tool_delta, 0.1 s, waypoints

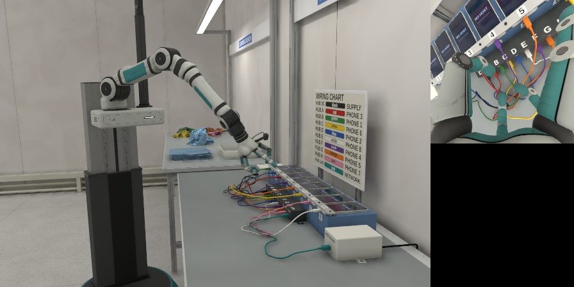R 189 357 1541, 53 85 8, -84 53 -13, 49, tips 0 -33 134, 113 -37 129, 19 26 133, -19 27 134, -113 -37 129. Base. Camera 1366, 0 16 99, 100 3 0

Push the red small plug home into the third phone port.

R501501500500500500501t500499500i499500501m500500500r500500499l500500500 B523490500
